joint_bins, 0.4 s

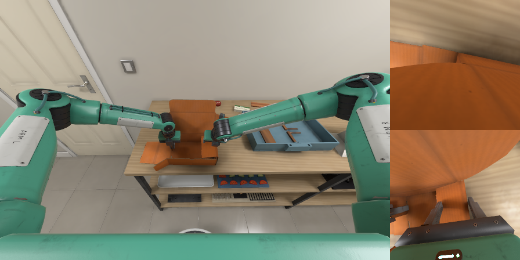R joints 100 29 -124 112 -124 53 -79, 586 -89 939, 44 12 -89, 0 -99 -13, 64. L joints 93 28 -120 95 85 -59 69, 597 133 877, 7 0 -100, 1 -100 0, 2. Torso joints 701. Base. Head 0 46. Camera 133 0 1494, 70 0 -72, 0 -100 0

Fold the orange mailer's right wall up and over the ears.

128 118 125 126 124 145 131 148 128 128 128 128 128 128 128 0 128 128 128 128 128 128
